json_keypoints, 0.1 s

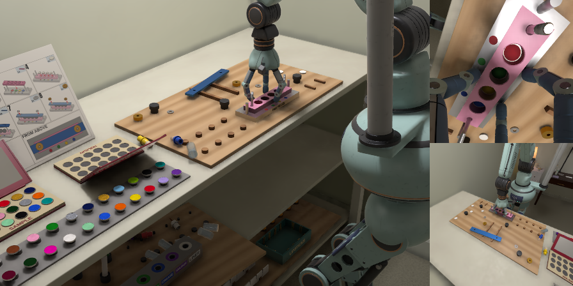R 371 -18 45, -5 0 -100, 100 2 -5, 66, tips 0 -42 146, 35 20 146, -35 20 147. Base. Camera -527 1275 779, 56 -66 -50, -77 -64 -1
{"arm": {"points": [376.5, -18.4, 164.8, 328.2, -19.3, 46.9, 413.8, -17.6, 43.0], "thumb": [0.0, -41.5, 146.5], "index": [35.2, 20.3, 146.2], "middle": [-34.9, 20.1, 146.5]}, "base": [0.0, 0.0, 0.000]}

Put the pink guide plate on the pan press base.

{"arm": {"points": [376.5, -18.4, 175.3, 328.3, -19.3, 57.4, 413.8, -17.6, 53.5], "thumb": [0.0, -41.2, 146.6], "index": [34.8, 20.9, 146.4], "middle": [-35.3, 20.2, 146.7]}}
